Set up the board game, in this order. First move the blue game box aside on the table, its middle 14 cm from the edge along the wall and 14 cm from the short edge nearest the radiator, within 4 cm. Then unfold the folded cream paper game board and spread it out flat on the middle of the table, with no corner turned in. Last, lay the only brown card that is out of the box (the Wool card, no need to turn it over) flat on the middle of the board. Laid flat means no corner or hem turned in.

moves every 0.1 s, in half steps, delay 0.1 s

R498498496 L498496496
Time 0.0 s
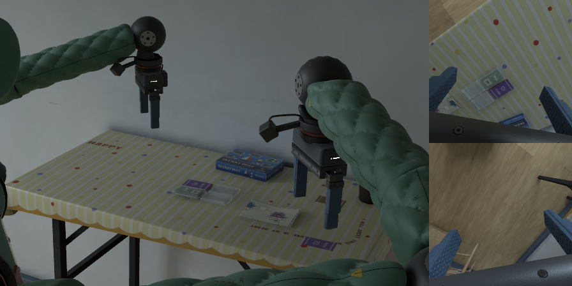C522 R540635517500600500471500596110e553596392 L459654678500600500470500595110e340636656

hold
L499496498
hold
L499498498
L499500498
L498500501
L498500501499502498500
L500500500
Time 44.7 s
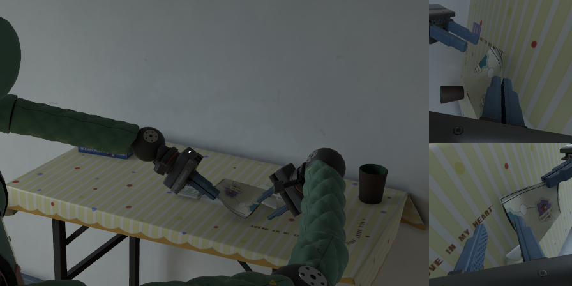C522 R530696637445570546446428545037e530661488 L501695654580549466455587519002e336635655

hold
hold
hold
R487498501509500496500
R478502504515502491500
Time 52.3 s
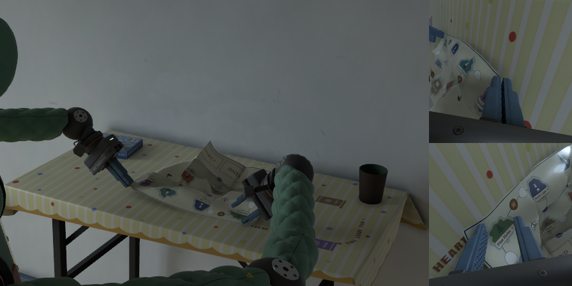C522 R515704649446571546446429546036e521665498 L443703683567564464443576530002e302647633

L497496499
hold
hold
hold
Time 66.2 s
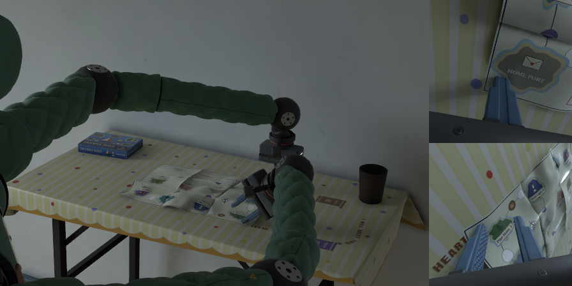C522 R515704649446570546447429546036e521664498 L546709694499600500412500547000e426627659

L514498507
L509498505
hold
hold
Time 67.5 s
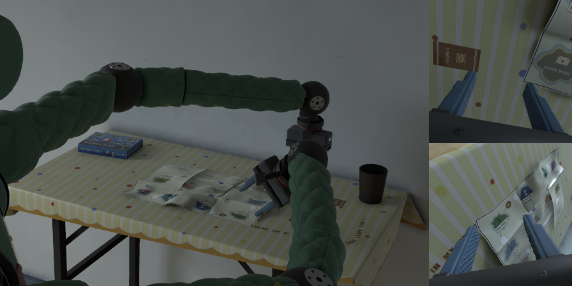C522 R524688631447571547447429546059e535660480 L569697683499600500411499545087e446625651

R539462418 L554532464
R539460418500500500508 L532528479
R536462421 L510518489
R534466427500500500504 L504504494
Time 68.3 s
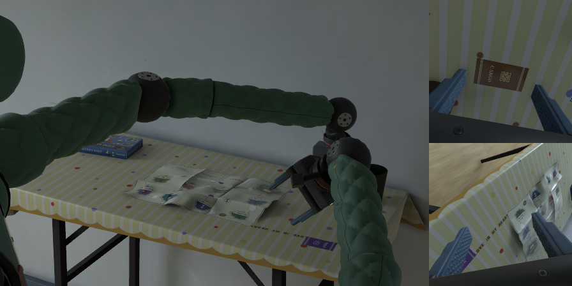C522 R538677605447571547446429546080e548657455 L577704677499600500411499545087e456627646

L498496496
hold
hold
hold
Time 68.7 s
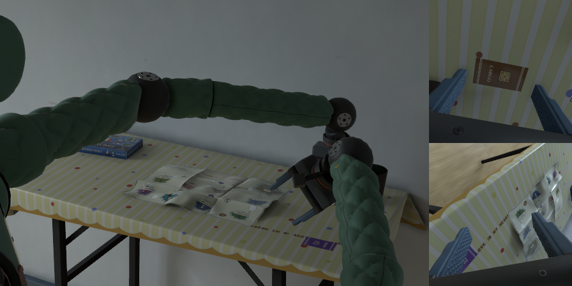C522 R538677605447571546446429546080e548657455 L578704677499600499411499545087e456627646

hold
L495494498
hold
hold
hold
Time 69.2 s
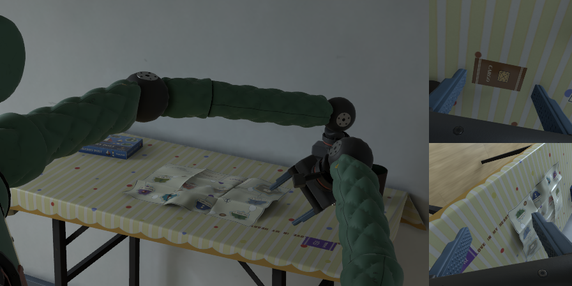C522 R538677605447571546446429546080e548657455 L577704677499600499411499545087e455627646

L501508497501500497500
L501520497501498497500
L499526498
L498522496502498499500
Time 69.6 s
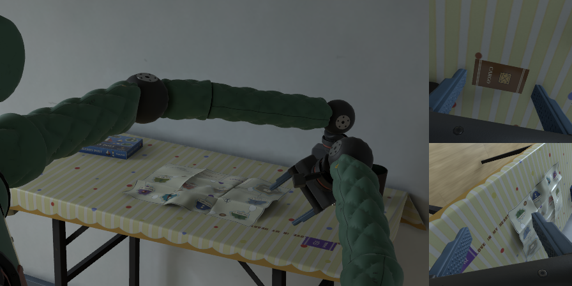C522 R538677605447571546446429546080e548657455 L577708677500600500410500544087e455629646

L498512496
hold
hold
L499498498500500500490
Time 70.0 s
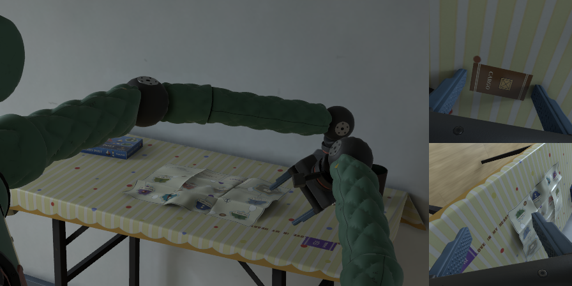C522 R538677605447571546446429546080e548657455 L578709677500600500410500543086e455630646

L499498498500500500490
L497498497500500500490
L497498497500500500490
L498498496500500500490
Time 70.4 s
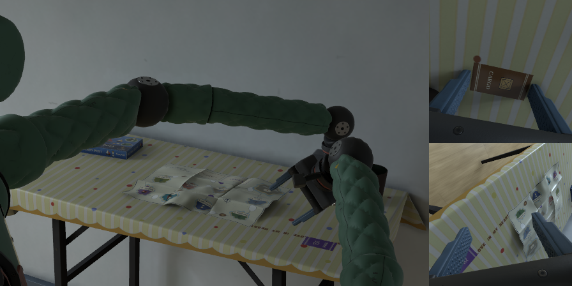C522 R538677605447571546446429546080e548657455 L578709677500600500410500543067e455630646

L498498496502500499490
L498498496502500499490
L497498499500500500490
L497498499500500500490
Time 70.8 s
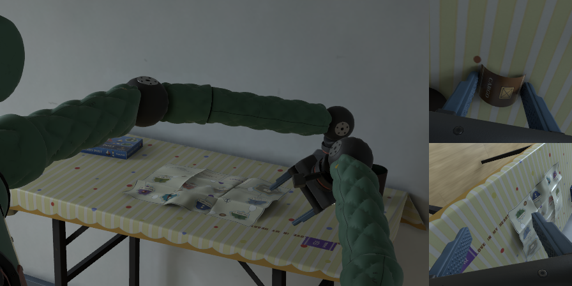C522 R538677605447571546446429546080e548657455 L578709677500600500410500543049e455630646

L498498496500500500490
L498498496500500500490
L498498496500500500497
hold
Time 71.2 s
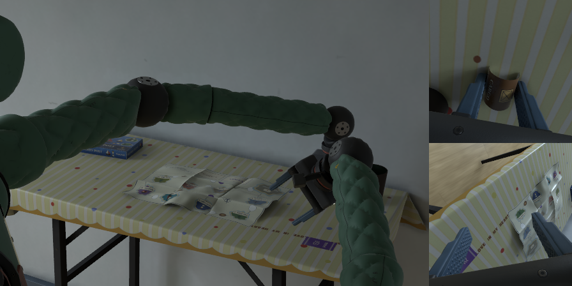C522 R538677605447571546446429546080e548657455 L578709677500600500410500543037e455630646

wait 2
L497486499
L499472498e524500485
L498460496e525492486
L498458496
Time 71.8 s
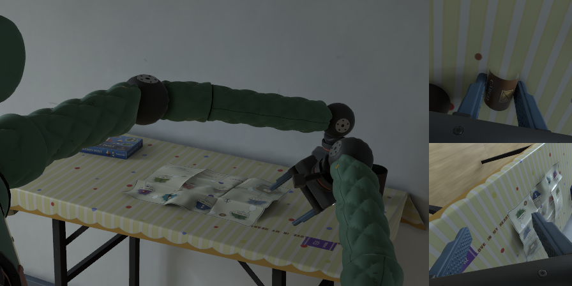C522 R538677605447571546446429546080e548657455 L578704677500600500410500543037e455627646

L497462497
L497468497
L497480499
L499490498
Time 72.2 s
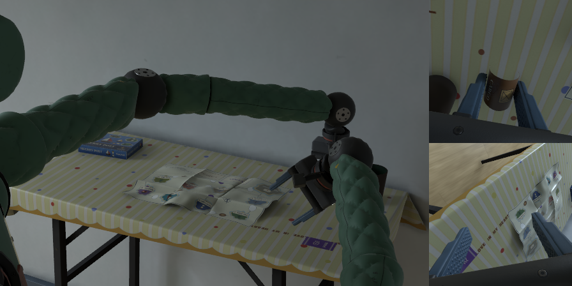C522 R538677605447571546446429546080e548657455 L577699677500600500410500543037e454625647

hold
hold
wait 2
L474486501
L447478505
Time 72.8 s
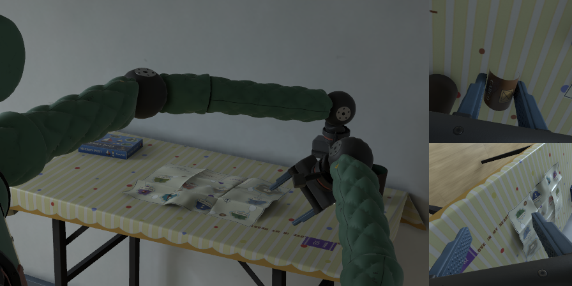C522 R538677605447571546446429546080e548657455 L577699677500600500410500543037e452624648

L419470511e441492530
L407464512e429492533
R498496496 L398464514e420492533
L398470512
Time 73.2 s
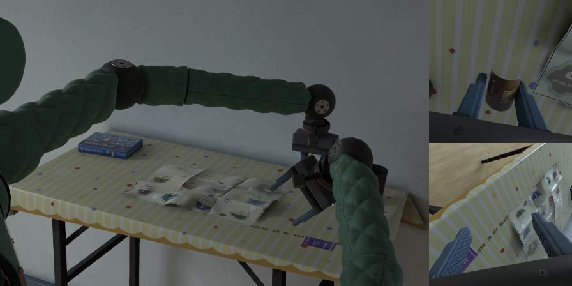C522 R538677605447571546446429546080e548657455 L560694680501600501410500543037e432620657

R499500498 L391482513
L394488514500502500500
L392494515
L390498516498502501500e416510515
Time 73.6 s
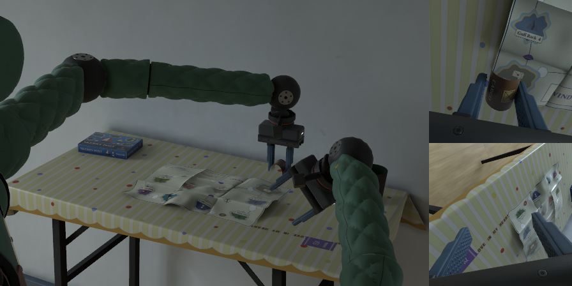C522 R538677605447571546446429546080e548657455 L534691684501600501410501544037e408621663

L392502515e421506510
L393502512500502500500e422510508
L393504512500502500500e420512504
L396506513499502503500
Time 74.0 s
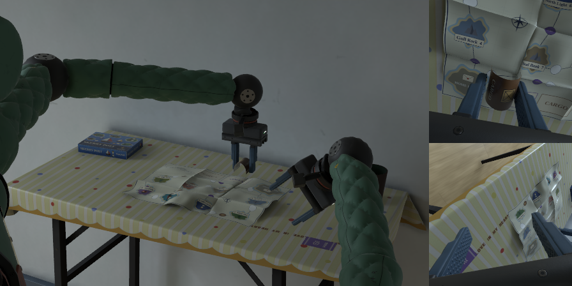C522 R538677605447571546446429546080e548657455 L514692687501600501411501545037e385623665

L408510512499502503500
L425518510500502500500
L452532505
L476540500
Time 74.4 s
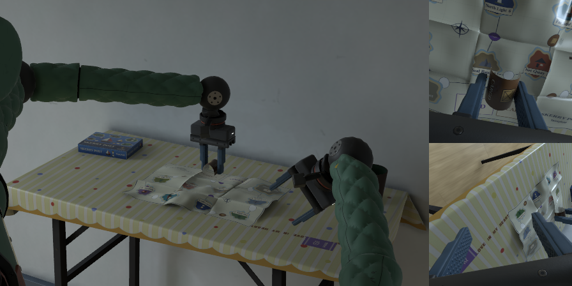C522 R538677605447571546446429546080e548657455 L496696690501600501411501546037e371625664

L492544497
L497538499500500500525
R498496496 L499520498500500500500
L498500496500500500536
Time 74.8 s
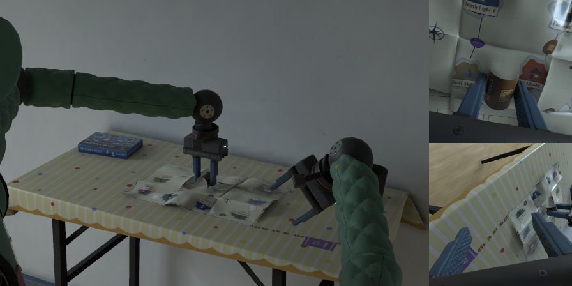C522 R538677605447571546446429546080e548657455 L494705690501600500411500546049e371627664

L498490496
L499488498500500500512
R497496499 L499490498
L499492498
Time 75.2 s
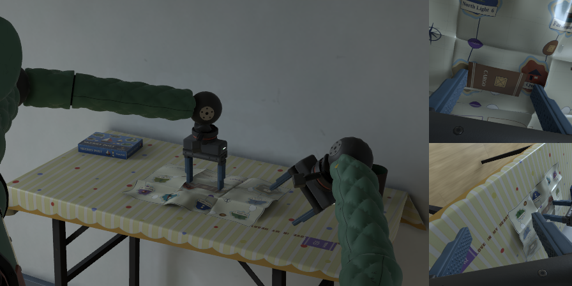C522 R538677605447571546446429546080e548657455 L494704690501600500411501546086e371627664

hold
hold
R498496496
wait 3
L501496497
hold
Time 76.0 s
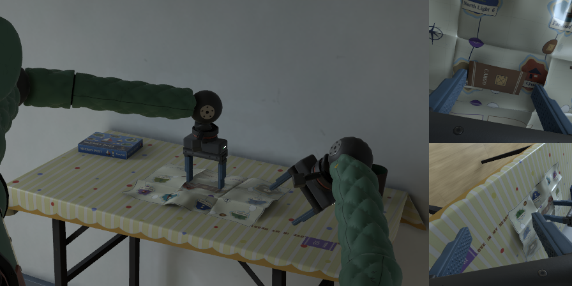C522 R538677605447571546446429546080e548657455 L494704690501600500411500546086e371627664

hold
hold
L500470496
L497442495
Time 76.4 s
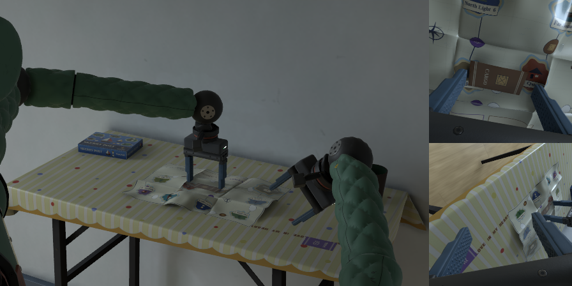C522 R538677605447571546446429546080e548657455 L494700690501600500411500546086e371626664

L479422488
L454420477
L428430469
L412442463
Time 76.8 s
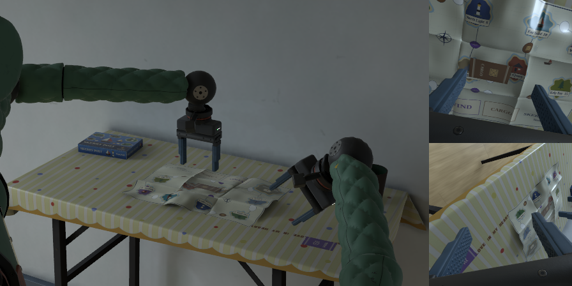C522 R538677605447571546446429546080e548657455 L485687686501600500411501546086e360626662

L407452462
L407454462
L407452462e426518475
L406450460e427524472
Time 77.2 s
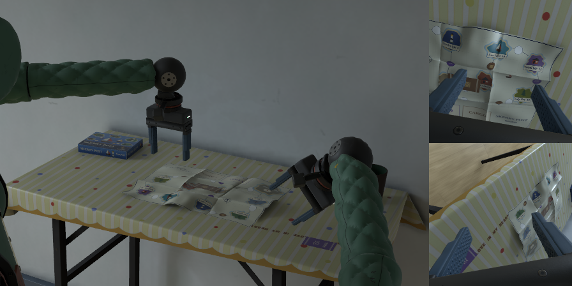C522 R538677605447571546446429546080e548657455 L466677678501600501411501546086e340629657

L409454461e429524471
L414456463e438520471
R501500497 L428466469
R501498497 L450474479
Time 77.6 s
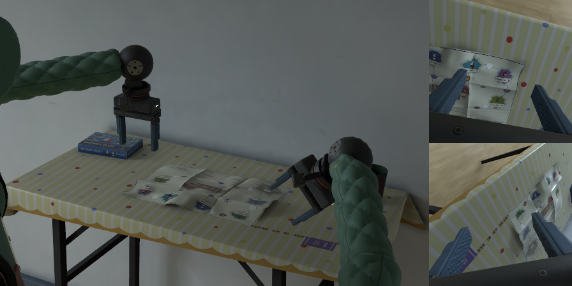C522 R538677605447571546446429546080e547657455 L447668670501600501411501546086e325634649

L474486488
hold
hold
L499496498
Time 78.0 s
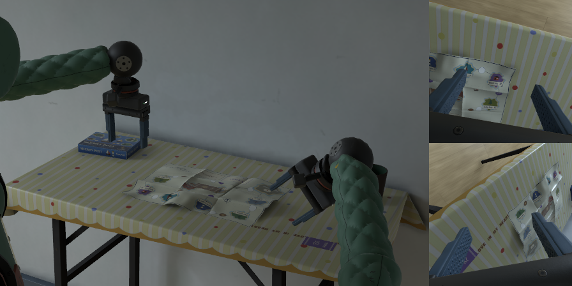C522 R538677605447571546446429546080e547657456 L445667670501600500411500546086e322635648

hold
hold
L498496496
hold
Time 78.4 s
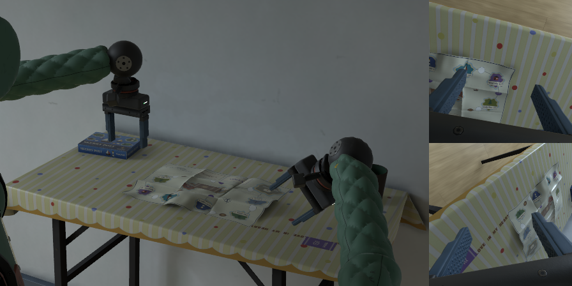C522 R538677605447571546446429546080e547657455 L445667670501600500411500546086e322635648

hold
hold
hold
hold
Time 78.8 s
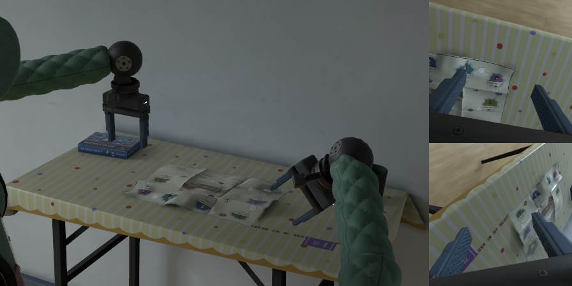C522 R538677605447571546446429546080e547657455 L445667670501600500411500546086e322635648

done
